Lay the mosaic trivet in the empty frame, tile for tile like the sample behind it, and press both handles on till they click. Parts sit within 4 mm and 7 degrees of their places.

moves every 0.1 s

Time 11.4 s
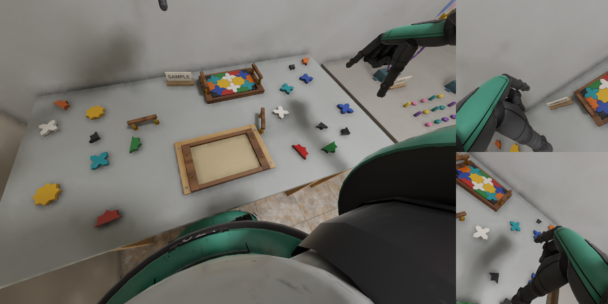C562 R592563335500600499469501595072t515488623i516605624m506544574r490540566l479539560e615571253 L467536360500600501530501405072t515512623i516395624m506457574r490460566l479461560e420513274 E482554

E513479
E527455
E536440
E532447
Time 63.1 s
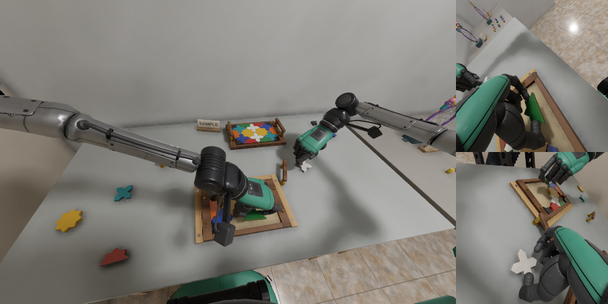C547 R574612334500600500415500447025t516519606i516574608m506544574r490540566l478539559e615548274 L522609285498600500400498490025t517480607i516426607m506456563r490458556l478458551e422523283 E491539

L509506496501494499500
hold
hold
hold
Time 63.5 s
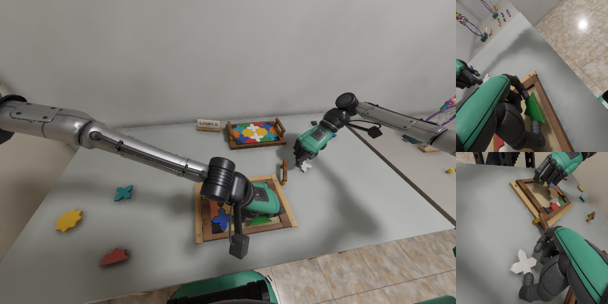C547 R574612334500600500415500447025t516519606i516574608m506544574r490540566l478539559e615548273 L524611284499600501401499485025t517480607i516426607m506456563r490458556l478458551e424525284 E491539

L500502501500501500500
L499505501
L499508500
R500500499500499500500 L499510499
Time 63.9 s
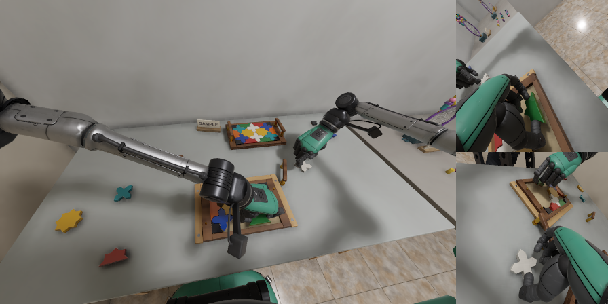C547 R574612334500600500415500447025t516519606i516574608m506544574r490540566l478539559e615548273 L524613284499600500401499486025t517480607i516426607m506456563r490458556l478458551e424527284 E491539

R500505499 L500508499
R500511499500499499500 L500504499t500493498i501507498r500499500
R500512500 L500502499t500498500i500502500r500499500
R500509500t500502500i500497499 Lt500501500i500499500r500501500
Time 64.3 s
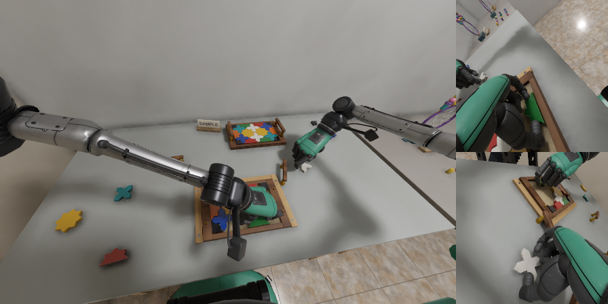C547 R574616334501600500416501446025t516519606i516574608m506544574r490540566l478539559e615549274 L524616284499600501401499486025t517481607i516426607m506456563r490457556l478458551e424529284 E491539

R500505500t501504500i501495499 L500500500r500501500
R500502500i501495500 Lt499502500i500498499
R500501500i501495500 Lt499503501i500498500
Ri500495500 L500498500t499505503i499496502
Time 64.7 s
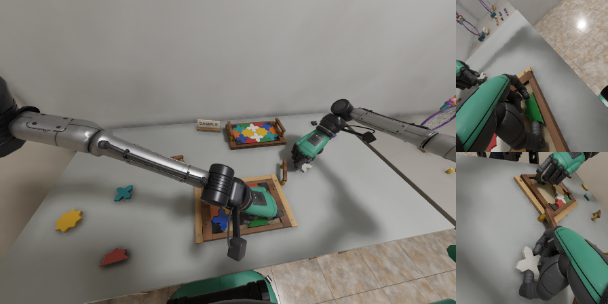C547 R574617334501600500416501446018t517523606i517569608m506544574r490540566l478539559e614549274 L524616284499600501401499486028t516483607i516424607m506456563r490458556l478458551e424529284 E491539

Rt500503500i500495500 L500492500t500503502i499497503m500501503r500501502l500501501
R500498499t500499500i499500500 L498484500m500500506r500503503l501503503e498485497
R500493499t500503499i501497498m500500499r500500499l501500499 L490481503500499500500i500499501m500501507r500501506l501502505e489480493
R499486499t500507498i501494497m500500497r500500497l501500497 L480481507500498500500t500498498i500502498m500500509r500500508l501501508e480482489
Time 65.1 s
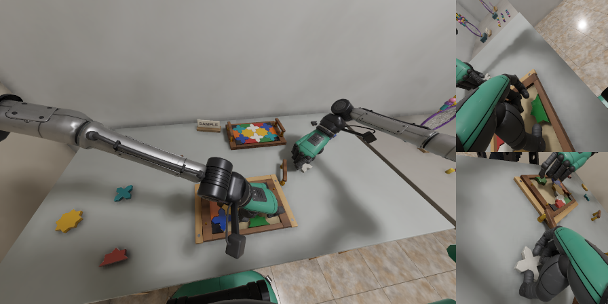C547 R574617334501600500416501446017t517523606i517567608m506544574r490540566l479539559e614549274 L522611285499600501401499485033t516486609i515420610m506456568r490460559l479461554e422524283 E491539

R492479493500499500500t500509497i501491496 L465483512500495500500t499498500i500502500m500500506l500500506e467483482
R483477485500497500500t500509498i501492498m500500497r500500497l501500497 L453487515500493500500t500495500i501505499m500500501r500500502l500500502e457485475
R472477478500495500500t500499502i499501503m500500503r500500502l500500503 L449490518500493500500t500499500i500500499m500500501r500500501l500500501
R478488482499496500500t501500502i500499503l500500503 L467496511500495500500t500497499i500503499m500500499r500500499l500500499
